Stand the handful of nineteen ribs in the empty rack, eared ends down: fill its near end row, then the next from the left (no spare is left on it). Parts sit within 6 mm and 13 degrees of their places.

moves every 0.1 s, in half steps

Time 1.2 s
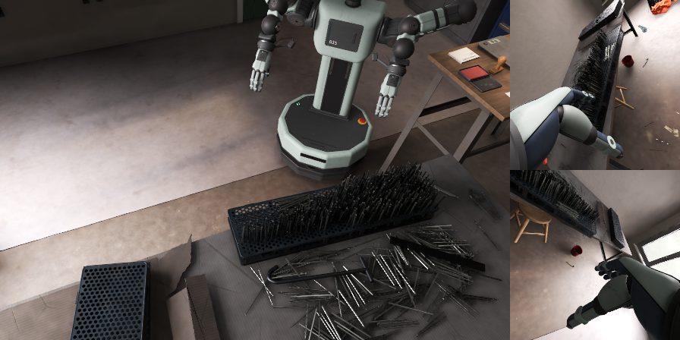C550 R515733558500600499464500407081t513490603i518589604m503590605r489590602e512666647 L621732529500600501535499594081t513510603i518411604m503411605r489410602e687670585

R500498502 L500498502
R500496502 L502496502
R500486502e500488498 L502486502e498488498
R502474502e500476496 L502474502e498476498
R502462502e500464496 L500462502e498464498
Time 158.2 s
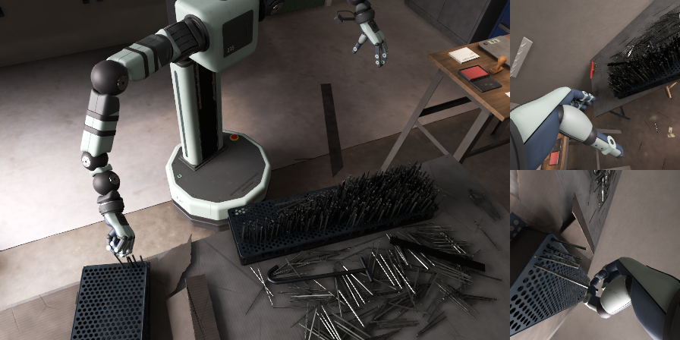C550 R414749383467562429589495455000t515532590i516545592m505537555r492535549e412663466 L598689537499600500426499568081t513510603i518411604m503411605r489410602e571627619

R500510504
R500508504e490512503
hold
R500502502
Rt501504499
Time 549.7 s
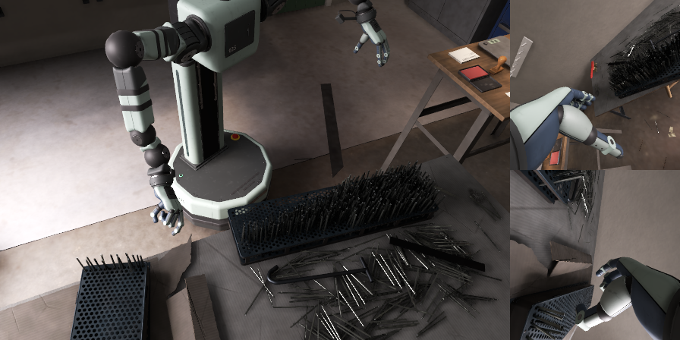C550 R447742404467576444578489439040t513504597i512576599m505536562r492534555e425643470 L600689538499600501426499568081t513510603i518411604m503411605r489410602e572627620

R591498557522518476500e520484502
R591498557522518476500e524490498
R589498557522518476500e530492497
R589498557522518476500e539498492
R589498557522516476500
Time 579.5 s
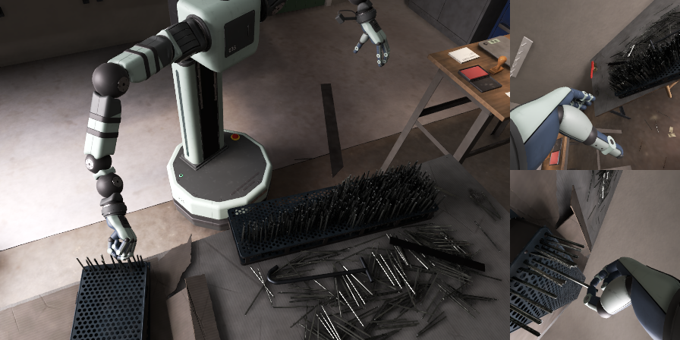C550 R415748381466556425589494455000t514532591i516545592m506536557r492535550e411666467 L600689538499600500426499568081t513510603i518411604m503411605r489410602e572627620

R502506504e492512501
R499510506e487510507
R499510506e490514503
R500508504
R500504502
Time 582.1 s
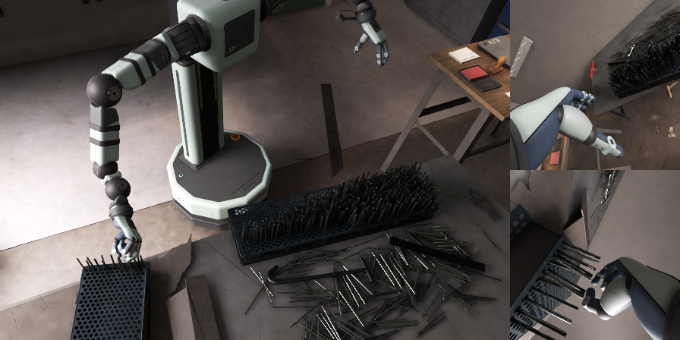C550 R415755384464546418589491456004t514527591i515551592m506536559r492534552e404678471 L600689538499600500426499568081t513510603i518411604m503411605r489410602e573627620

R500496502t500497500m500500502r500500503
Rm500500503r500500502
Rm500500503
Ri500500499r500500501
hold
R500494504
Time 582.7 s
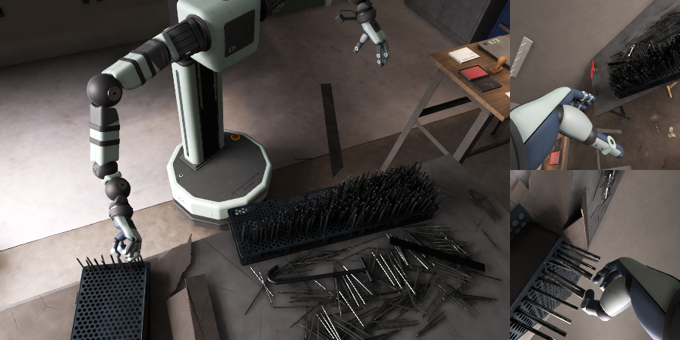C550 R415755384465546418589491456007t514525591i515554592m506536562r492534555e404677471 L600689538499600500426499568081t513510603i518411604m503411605r489410602e573627620

R500490504
R502484502
R500480502
R500484502
R498490502
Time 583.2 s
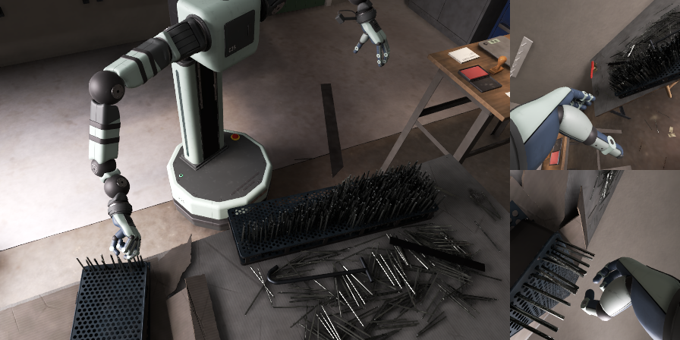C550 R416752384465546418589490456007t514525591i515554591m506536562r492534555e406673469 L600689538499600500426499568081t513510603i518411604m503411605r489410602e573627620

hold
R500496502
hold
hold
R503482508t500496500i500504500
R508464517500502500500t499493500i499507500
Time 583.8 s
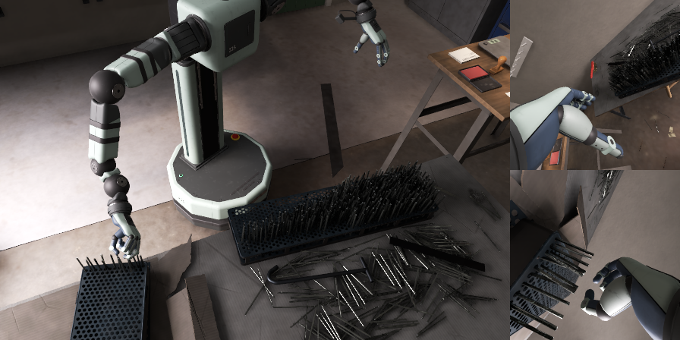C550 R416751384465546418589491456008t514525591i515554591m506536562r492534555e408672469 L600689538499600501426499568081t513510603i518411604m503411605r489410602e573627620

R527450529504504496500t499490500i498510500
R546448543511508491500t499489500i498511500
R567462553518512484500t499489502i499512502e540422502
R585482557522514478500t499488506i499511506e529436509
R595494558524516476500t500490506e523448510
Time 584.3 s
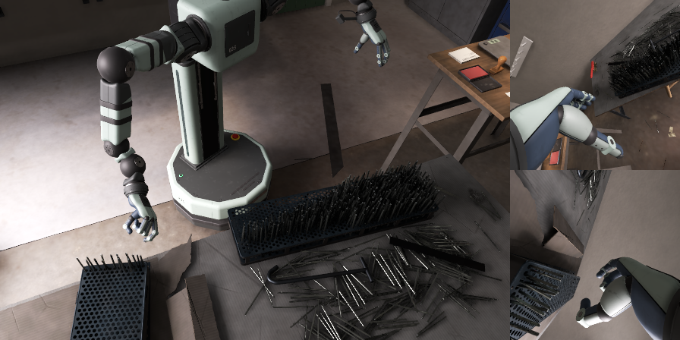C550 R430742395464558427584486448031t513509593i513571594m506536562r492534555e418653468 L600689538499600500426499568081t513510603i518411604m503411605r489410602e572627620

R597496558524516476500t500494504i500505504e519456510
R595496558524516476500t500497502i500502502e515464510
R595496558524516476500e511474509
R595496558524516476500e510484505
R593496557524516476500e512492499
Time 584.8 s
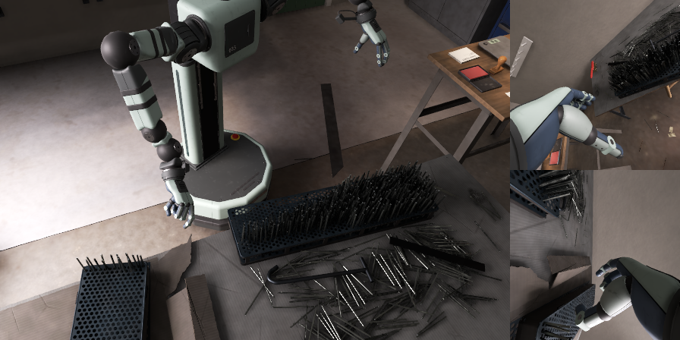C550 R455742410470579447572482433040t513503598i512576598m506536562r492534555e421644470 L600689538499600501426499568081t513510603i518411604m503411605r489410602e572627620

R591496557524516476500e519498494
R591498557524516476500e531502487
R591498555524516476500e546502484
R591498555526516476500e560498484
R591498557526518476500e570496487
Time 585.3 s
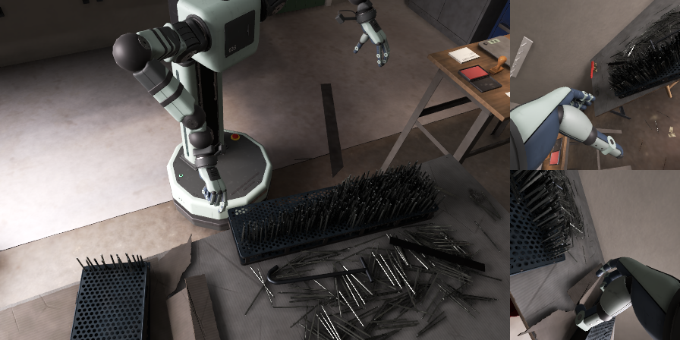C550 R480742424484594469557484420040t513503598i512576599m506536562r492534555e431644467 L600689538499600501426499568081t513510603i518411604m503411605r489410602e572627620

R591496557524518476500
R591498555524516476500
R591502555525516474500
R589512553525518474500
R586526549524518476500
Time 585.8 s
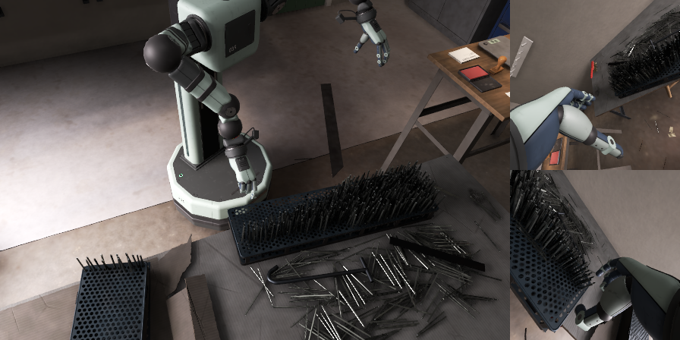C550 R505744439503600492541491409040t513503598i512576599m506536562r492534555e450643466 L600689538499600500426499568081t513510603i518411604m503411605r489410602e572627620

R576548542524516476500
R565568534522514476500
R546576523518512480500
R531572513514510485500
R517550508509506491500
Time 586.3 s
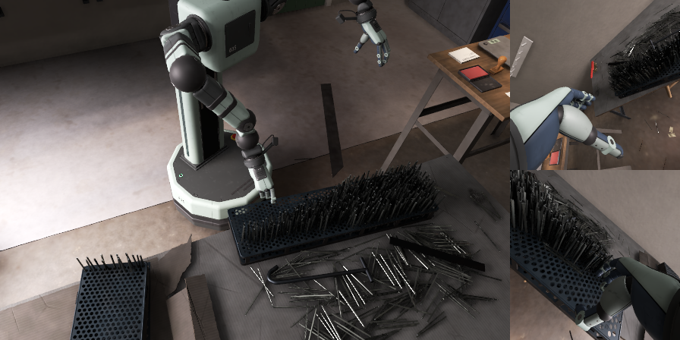C550 R521760447521598508529502404040t513503598i512576599m506536562r492534555e463657462 L600689538499600500426499568081t513510603i518411604m503411605r489410602e572627620

R508528505505502494500
R504512502502500496500
R500508502
R500504502
hold
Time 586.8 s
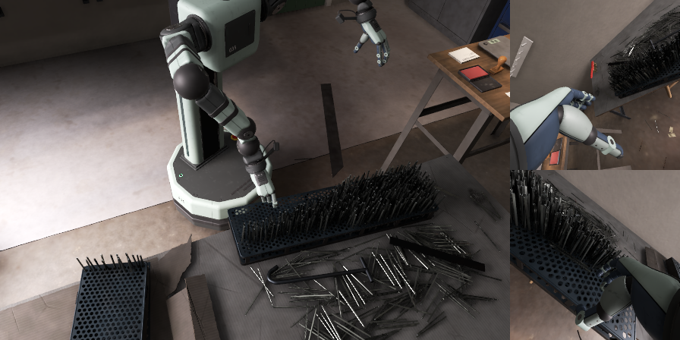C550 R523765448523597511528504404040t513503598i512576599m506536562r492534555e464660462 L600689538499600500426499568081t513510603i518411604m503411605r489410602e572627620

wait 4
R498500500
hold
hold
R498498500
hold
hold
R509510489500494498500
R520520478500490498500
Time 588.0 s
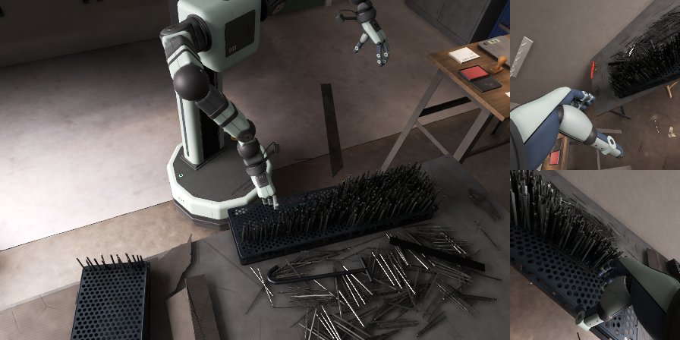C550 R524767446524597511531504405040t513503598i512576599m506536562r492534555e464661462 L600689538499600500426499568081t513510603i518411604m503411605r489410602e572627620

R523526474500488500500
R520524478500488500500
R513520487500492500500
R505514494e502518498
hold
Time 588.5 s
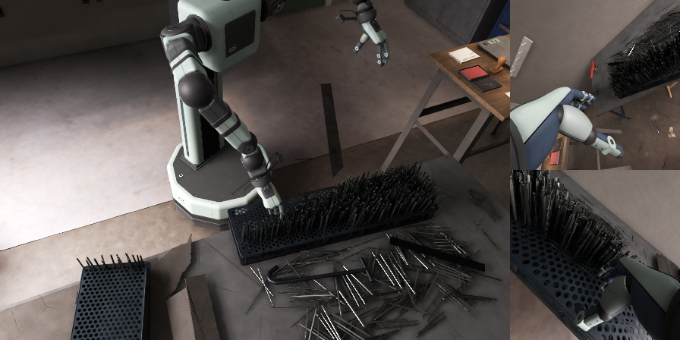C550 R528772442522597513537504407040t513503598i512576599m506536562r492534555e467667461 L600689538499600500426499568081t513510603i518411604m503411605r489410602e572627620

hold
R500500502
hold
R500500502500498500500
R498498500
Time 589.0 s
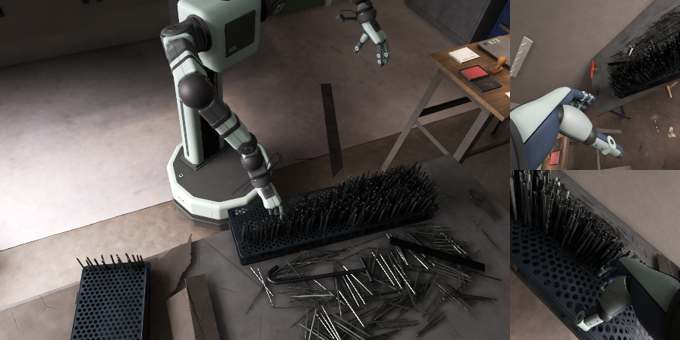C550 R528772442522597513538504408040t513503598i512576599m506536562r492534555e467667461 L600689538499600500426499568081t513510603i518411604m503411605r489410602e572627620

hold
hold
R498504502
R498508502
R498508504500502500500
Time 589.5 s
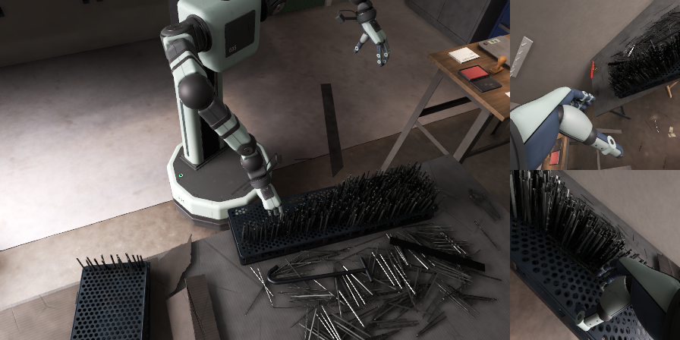C550 R528774442522597513538504408040t513503598i512576599m506536562r492534555e467668461 L600689538499600500426499568081t513510603i518411604m503411605r489410602e572627620

R500506504
R499502506500504500500
R499500506
R499500506500504500500
R499500506500504500500
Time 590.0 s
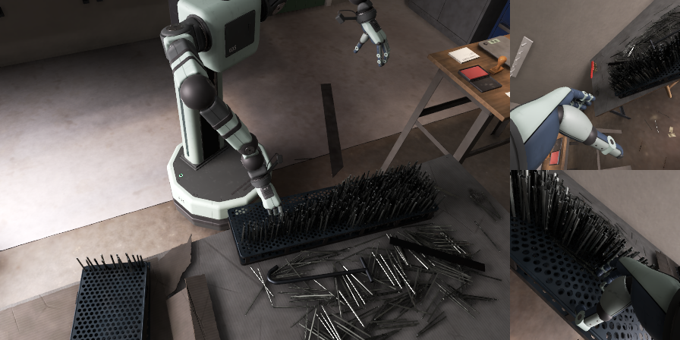C550 R528774443523597512535504406040t513503598i512576598m506536562r492534555e468668461 L600689538499600500426499568081t513510603i518411604m503411605r489410602e572627620

R499500508500506500500
R499500512500508500500
R499500514500510500500
R499500514500510500500
R499498512500510500500i501498500
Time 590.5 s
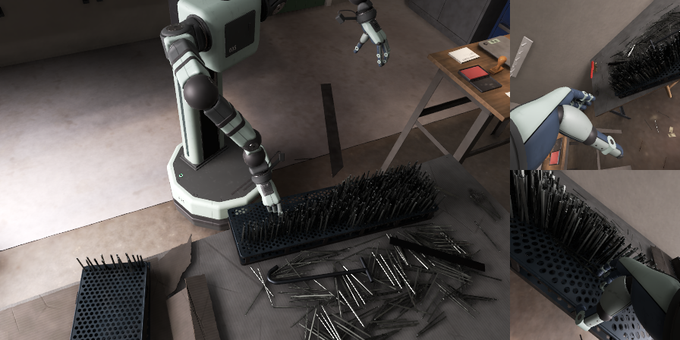C550 R528774445524597510527503404041t513503598i512576598m506536562r492534555e470669462 L600689538499600500426499568081t513510603i518411604m503411605r489410602e572627620

R499498512500510500500
R499500512500512500500i500499500
R499500512500512500500
R501498512500510500500i499500500
R499498512500510500500
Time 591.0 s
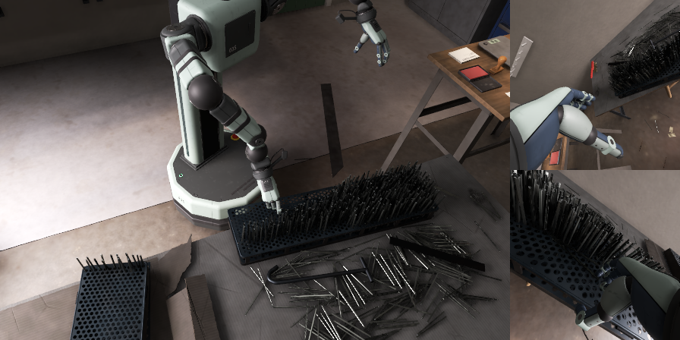C550 R528774448525597508518504402040t513503598i513575598m506536562r492534555e473670463 L600689538499600500426499568081t513510603i518411604m503411605r489410602e572627620

R499498512500510500500
R501498512500510500500
R501498512500510500500
R499496510500508500500t500502498i500499498
R498490504t500505494i500495494
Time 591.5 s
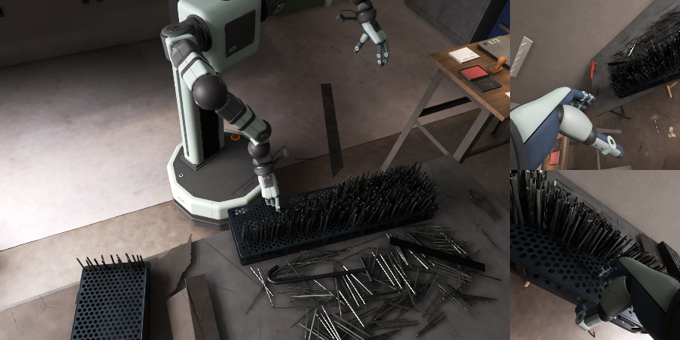C550 R528774451525597506510504401039t513504597i512574597m506536562r492534555e476670464 L600689538499600500426499568081t513510603i518411604m503411605r489410602e572627620

R494484497498502500500t501508493i501492493
R491484493498502498500t501510494i501490495
R489490491499504494500t501511497i501490498
R487496489499504492500t501511499i501490500
R487500487499504492500t501510500i501489500
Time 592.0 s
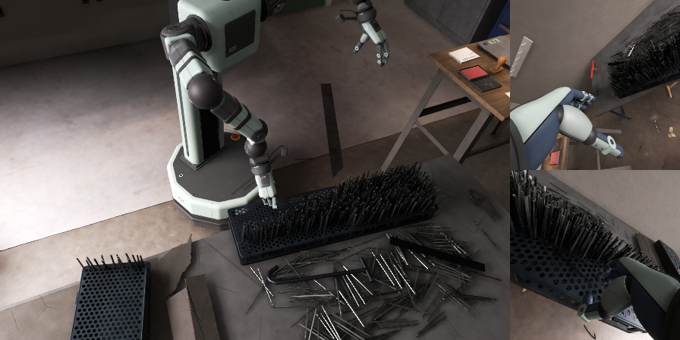C550 R526771449530595504507502400017t514519590i514560592m506536562r492534555e473669463 L600689538499600500426499568081t513510603i518411604m503411605r489410602e572627620

R489502487499504492500i501495500
R491504489499504492500t500504500i500495500
R489504489499504492500t500504500i500496500
R489502487499504490500t499496499i500497499
R489502487499504490500t500503498i501491497m500500499r500500498
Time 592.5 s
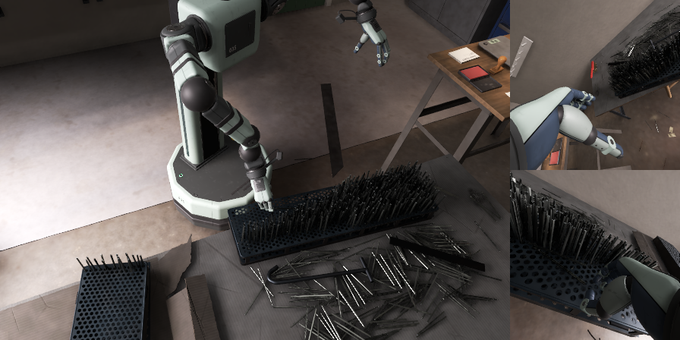C550 R524772445537593502504501400008t514524590i515552591m506536562r492534555e468670461 L600689538499600500426499568081t513510603i518411604m503411605r489410602e572627620

R489504489499504490500t500499500i500499500m500500501r500500501
R491504491499504492500t501502501r500500501e482512494
R493502491499502494500t500502501r500500501
R496500496500502496500t501503498i501496498m500500499r500500499
Rt500501500i500501500m499500500r500500499
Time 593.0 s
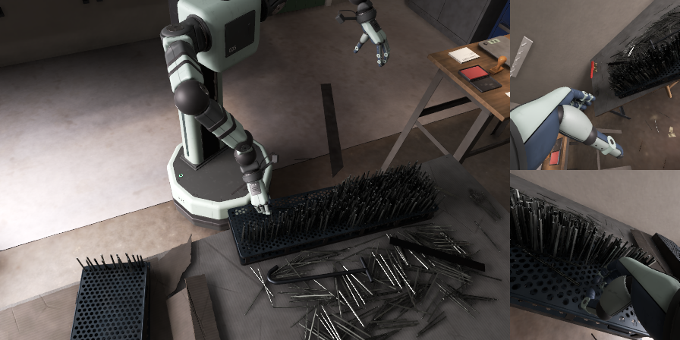C550 R522773443542591501501500400003t515527590i515549591m506536562r492534555e464672460 L600689538499600500426499568081t513510603i518411604m503411605r489410602e572627620

Rt500501500
R498498500r500500501
hold
hold
hold
R510502503500502500500
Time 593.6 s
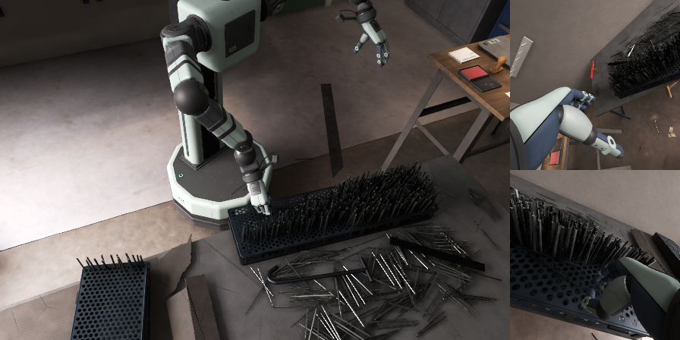C550 R522773443542591501501500400004t515527590i515552591m505536563r492534556e464672460 L600689538499600500426499568081t513510603i518411604m503411605r489410602e572627620

R520504504500506500500
R528504503498508500500
R526504503498508500500
R522506504500506500500
R516506504500504500500
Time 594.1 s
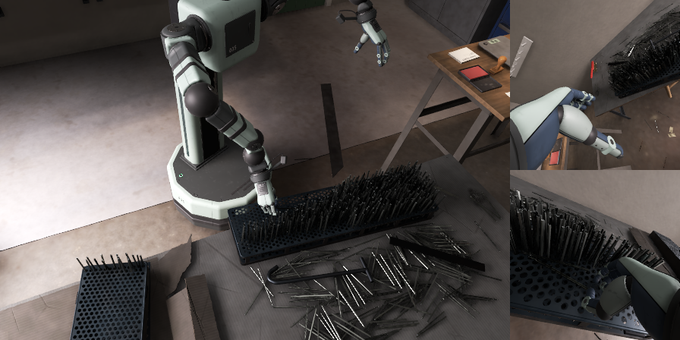C550 R528775443542591498495500400004t515527590i515552591m505536563r492534556e470675462 L600689538499600500426499568081t513510603i518411604m503411605r489410602e572627620

R510508503500502500500
R506508501
hold
hold
hold
Rt500504500i500497500
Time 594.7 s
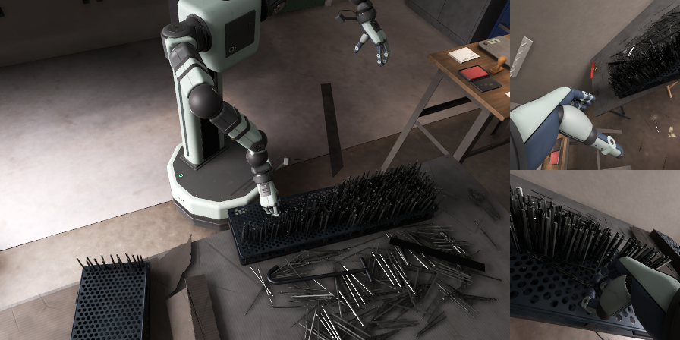C550 R530776443542591498494500400004t515527590i515552591m505536563r492534556e472677462 L600689538499600500426499568081t513510603i518411604m503411605r489410602e572627620

Rt500505500i500495500
hold
Rt500503500i501495500
Rt500502500i501495500
Rt500503500i501495500
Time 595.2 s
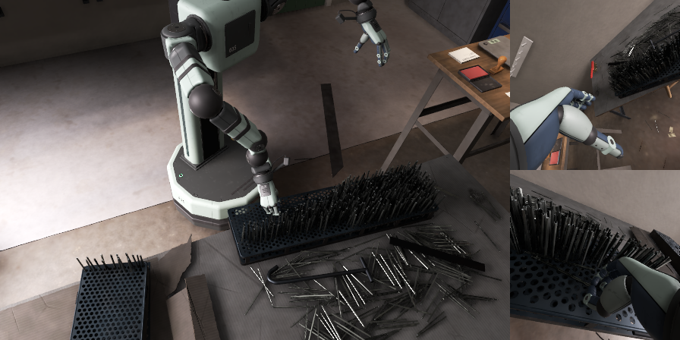C550 R530776443542591498494500400000t515533590i516546592m505536562r492534556e472677462 L600689538499600500426499568081t513510603i518411604m503411605r489410602e572627620

Rt500503500i500496500
Rt500500499i500499499r500500499
Rt500501498i500498498m501500498r500500498
Rm501500497
Rt501503499i501496499r500500497
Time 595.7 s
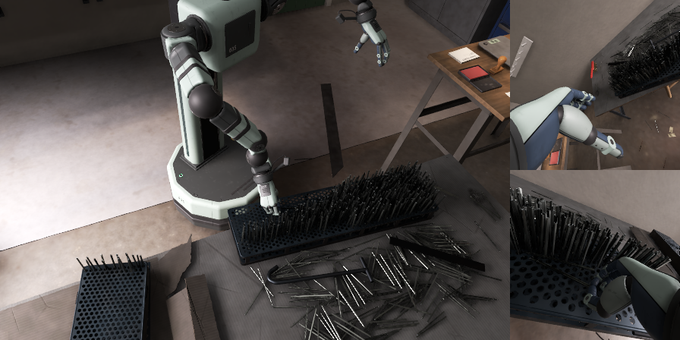C550 R530776443542591498494500400000t514532590i516545592m506536560r492534554e472677462 L600689538499600500426499568081t513510603i518411604m503411605r489410602e572627620

Ri500497499m500500497
Rr500500498
Rt500503499r500501498
hold
R500496502500500504500
R500488502499500512500
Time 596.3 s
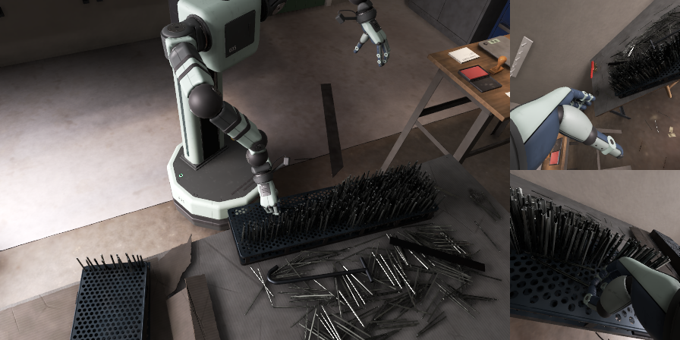C550 R530776443541591498494500400000t514532590i516544592m505536558r492535551e473676462 L600689538499600500426499568081t513510603i518411604m503411605r489410602e572627620

R502478498496498518500
R507470495494494523500
R507466489489488527500
R507468487485482529500
R510470483483478528500
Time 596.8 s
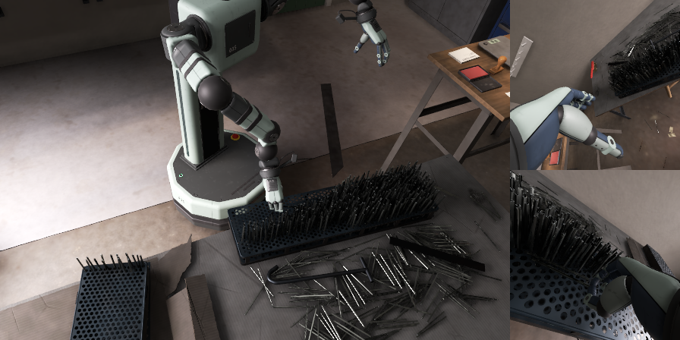C550 R531769441522597493503493400000t514532591i516544592m505536558r492535551e479671466 L600689538499600500426499568081t513510603i518411604m503411605r489410602e572627620

R512472485483476527500
R514470485483476527500
R513472487483476527500
R517472490481476526500
R517474492481478526500
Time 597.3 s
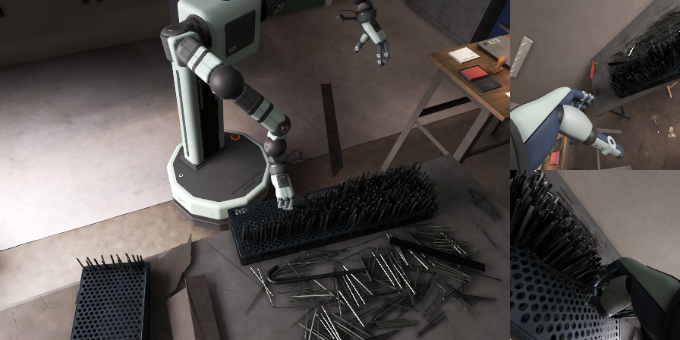C550 R534763437500598481528482406000t514532591i516544592m505536558r492535551e487666471 L600689538499600500426499568081t513510603i518411604m503411605r489410602e572627620

R519474492483478527500e526494521
R523474494483478527500
R522476496483476527500
R524476498484476525500
R524478498484476525500
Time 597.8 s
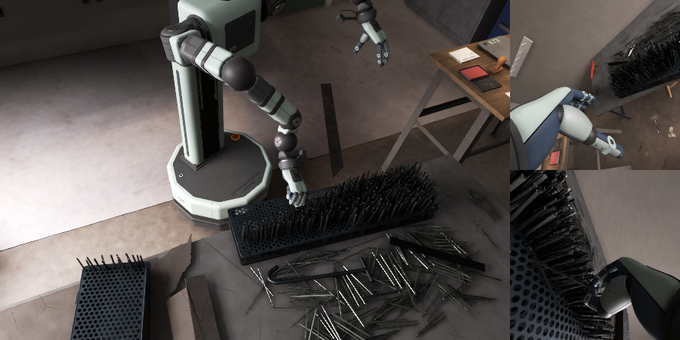C550 R540756435483592465551478417000t514532591i516544592m505536558r492535551e494664477 L600689538499600500426499568081t513510603i518411604m503411605r489410602e572627620

R526480501483478527500
R526480503483478527500
R526480505483476527500
R512464501484478525500
R488440497484480523500
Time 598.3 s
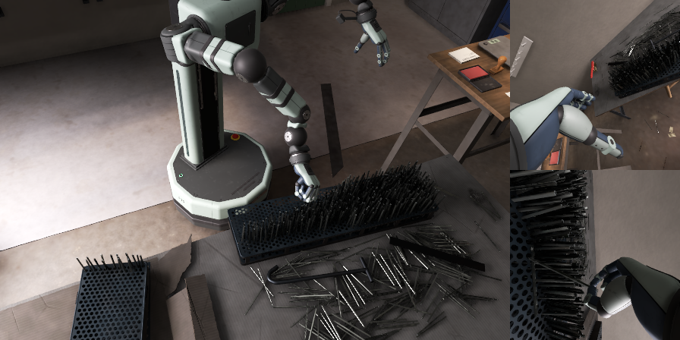C550 R546750435471580447572481433000t514532591i516544592m505536558r492535551e501662485 L600689538499600500426499568081t513510603i518411604m503411605r489410602e572627620

R463416488486482519500
R447408485488484517500
R434416477490486515500
R418432472493490513500
R407454465495494510500e425448470
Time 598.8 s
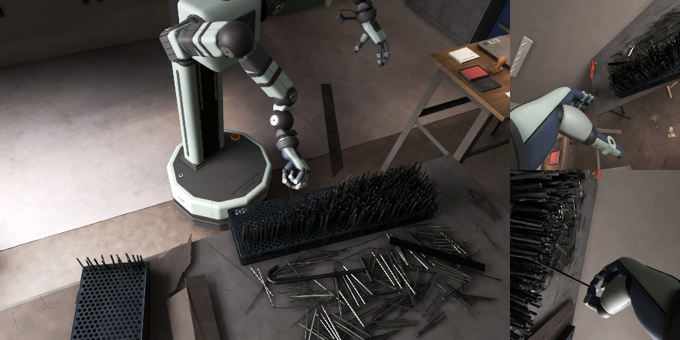C550 R532729429468569435583487446000t514532591i516544592m505536558r492535551e490641484 L600689538499600500426499568081t513510603i518411604m503411605r489410602e572627620

R400476458497496506500
R396492456
R396496456500498502500
R396496456500498502500
R396496456498498502500
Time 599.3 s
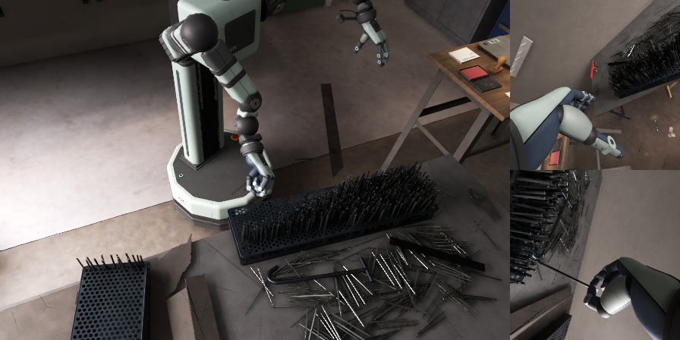C550 R506725418467567433585489448000t514532591i516544592m505536558r492535551e467634475 L600689538499600500427499568081t513510603i518411604m503411605r489410602e572627620

R396498456498498502500
R396498456
R398498456500498502500
R398496456498496502500
R398496456
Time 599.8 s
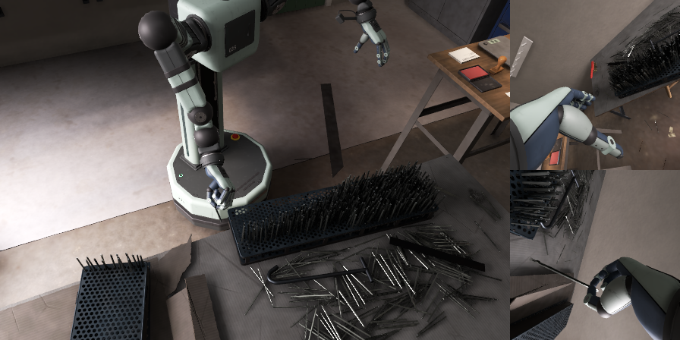C550 R478725406467565431586490450000t514532591i516544592m505536558r492535551e443632473 L600689538499600500427499568081t513510603i518411604m503411605r489410602e572627620

R398496456498496502500e427510503
R398496456e436512502
R398496456e452514501
R398496456498498502500e480512496
R398496456e485516492
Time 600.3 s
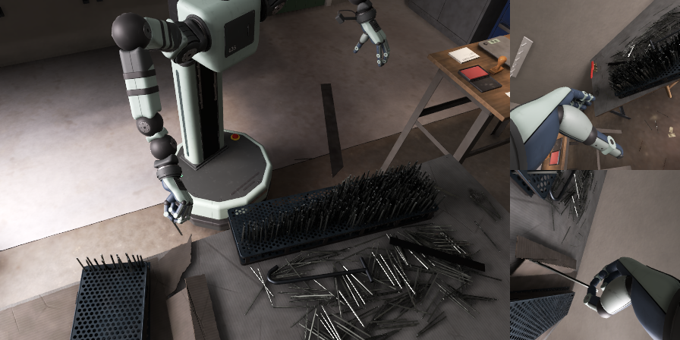C550 R451724394468564430587491452000t514532591i516544592m505536558r492535551e429635474 L600689538499600500426499568081t513510603i518411604m503411605r489410602e572627620

R398494456498498502500e473522491
R396496456498498502500e475530488
R394496455e481536484
R396496456498498502500
R404496458498498504500
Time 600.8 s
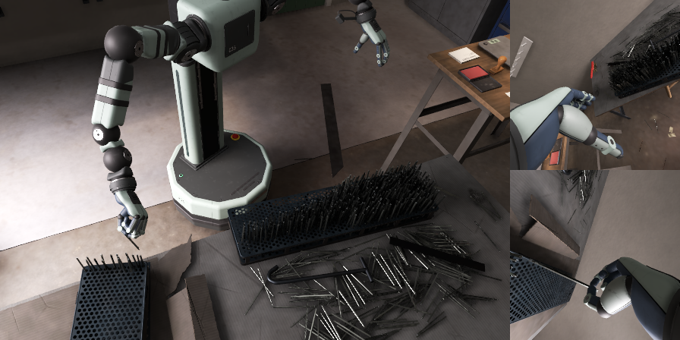C550 R424723382468562428588492454000t514532591i516544592m505536558r492535551e423642471 L600689538499600500426499568081t513510603i518411604m503411605r489410602e572627620

R413496465
R434496473498500502500
R459498484
R479496492
R488496497
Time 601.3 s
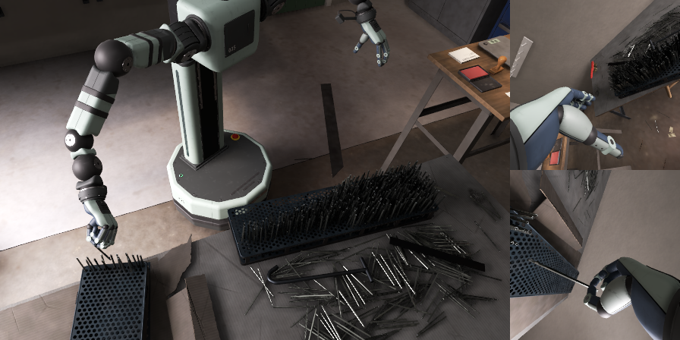C550 R409723375467561428589493455000t514532591i516544592m505536558r492535551e416650470 L600689538499600500426499568081t513510603i518411604m503411605r489410602e573627620

hold
R498498502
hold
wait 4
R500496504
R502496504
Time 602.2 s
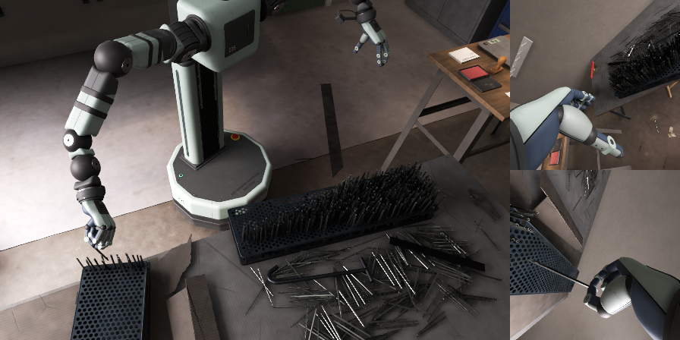C550 R408723375467561428589493454000t514532591i516544592m505536558r492535551e416651469 L600689538499600500426499568081t513510603i518411604m503411605r489410602e572627620

hold
hold
hold
R500506504498500500500
R502516504496500498500
R502528504496500498500
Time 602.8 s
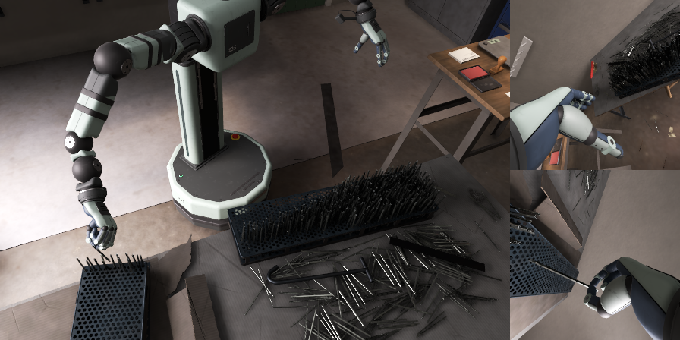C550 R409725375468560427589492454000t514532591i516544592m505536558r492535551e415652469 L600689538499600500426499568081t513510603i518411604m503411605r489410602e572627620

R504532504494500497500
R505538507494500497500
R505540507494500497500
R505536509496500498500
R503530508
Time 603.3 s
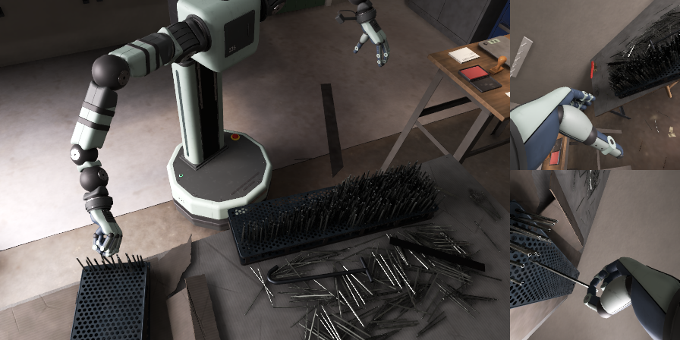C550 R410735376469558424588488455000t514532591i516544592m505536558r492535551e413660468 L600689538499600500426499568081t513510603i518411604m503411605r489410602e572627620

R505526511e484522502
R505526511498500500500e483522504
R505526513e490522501
R501524512
R503516508
